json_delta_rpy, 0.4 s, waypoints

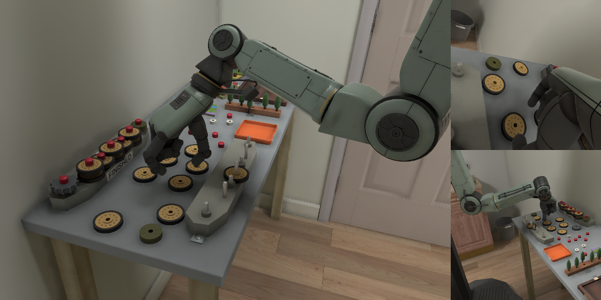R 508 102 781, 0 0 -100, 41 91 0, 35, tips 21 19 135, 20 94 136, 8 52 90, -14 48 79. Base. Camera 66 562 1198, 50 -70 -51, -80 -59 3

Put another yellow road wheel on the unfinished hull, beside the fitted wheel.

{"arm": {"position": {"x": -0.1, "y": -0.8, "z": -34.0}, "grip": 0.31, "thumb": {"thumb_x": 0.5, "thumb_y": 0.9, "thumb_z": -1.5}, "index": {"index_x": 0.4, "index_y": -1.0, "index_z": -1.5}, "middle": {"middle_x": 0.0, "middle_y": 0.1, "middle_z": -0.7}, "ring": {"ring_x": 0.0, "ring_y": -0.1, "ring_z": -0.1}}}
